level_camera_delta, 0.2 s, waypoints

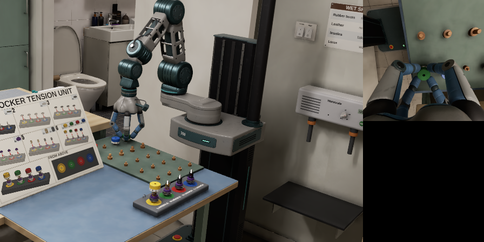R -158 682 1894, 0 100 0, -100 0 -5, 29, tips 0 -23 158, 25 0 157, 0 25 158, -24 0 158. Base. Camera 722, 3 31 95, 100 -9 0

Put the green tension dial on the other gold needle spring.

R500500500500500500484t500505499i493500498m500493498r507500498 B500500500
